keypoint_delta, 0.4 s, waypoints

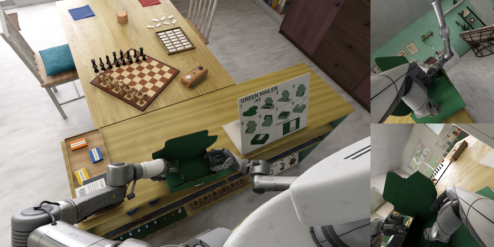R 164 968 476, -94 3 -34, -33 8 94, 31, tips 13 17 134, 18 82 136, 6 47 78, -11 44 70. L -11 961 404, 46 87 16, -82 49 -29, 30, tips 14 -20 134, 16 -85 136, 7 -47 81, -11 -43 71. Base. Camera 1779, 5 82 58, 100 -6 0

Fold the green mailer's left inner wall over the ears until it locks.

R501506500501500496498501504t500498500i498505500m500500499r500500500 L520503505469508491467525490t500496500i501506500m500500499r500500500 B500500500
